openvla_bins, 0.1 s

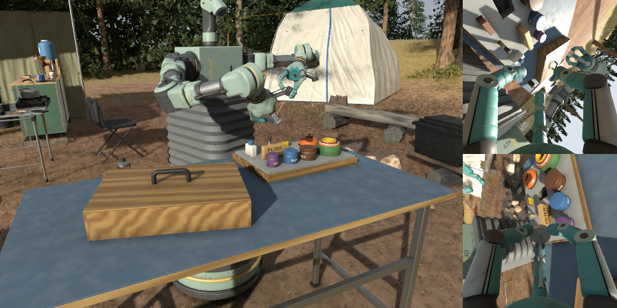R 133 -123 1090, 38 34 86, -32 92 -22, 26, tips 0 -20 146, 19 11 146, -19 11 146. L 247 -270 1369, -33 81 -49, 62 -20 -76, 47, tips 0 32 147, 27 -16 147, -27 -16 147. Base. Camera 462, -2 -95 -32

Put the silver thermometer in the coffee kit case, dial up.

127 121 130 140 128 121 21 128 128 128 128 128 128 128 128 128 120 131 111 116 126 134 86 128 128 128 128 128 128 128 128 128 128 128 128
